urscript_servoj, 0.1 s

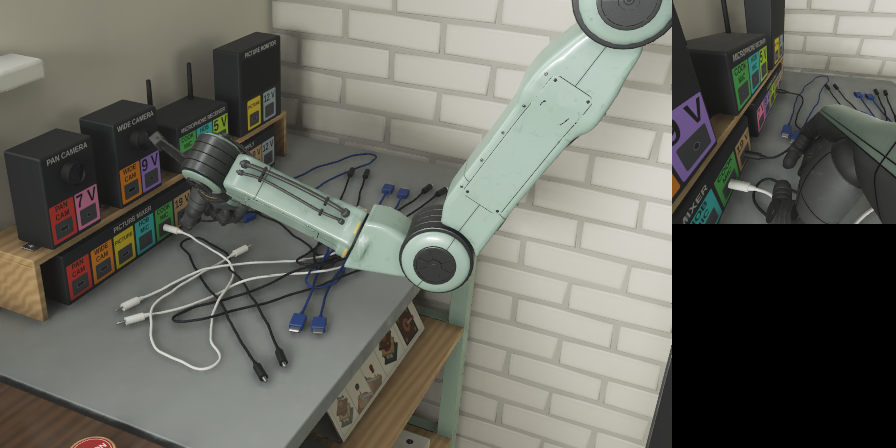R joints -13 21 90 -45 -93 110, 707 -27 58, 53 -6 -84, -11 -99 0, 7, tips 22 38 129, 24 75 131, 8 52 89, -14 49 79. Torso joints 625. Base. Camera -47 1004 707, 39 -80 -46, -90 -45 2
servoj([-0.2184, 0.3685, 1.5692, -0.7903, -1.6152, 1.9237])
rq_move(240)
set_thumb([0.022, 0.038, 0.129])
set_index([0.024, 0.075, 0.131])
set_middle([0.008, 0.052, 0.089])
set_ring([-0.014, 0.049, 0.079])
set_torso([0.625])
set_base([0.000, 0.000, 0.0000])

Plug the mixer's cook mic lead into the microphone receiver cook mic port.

servoj([-0.2169, 0.3659, 1.5760, -0.7870, -1.6115, 1.9140])
rq_move(236)
set_thumb([0.022, 0.036, 0.129])
set_index([0.024, 0.077, 0.131])
set_ring([-0.014, 0.048, 0.079])
set_base([0.000, 0.000, -0.0002])
